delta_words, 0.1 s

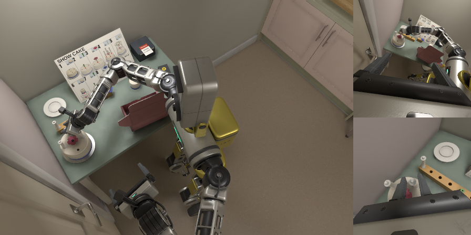R -524 1202 550, -71 70 5, 7 0 100, 30. L -145 864 214, -46 57 68, 73 -19 66, 110. Base. Camera 1360, 1 89 45, 100 -2 0

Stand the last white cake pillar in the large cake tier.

R left 3 up 24 away 2 ccw 1 L right 0 B500500500
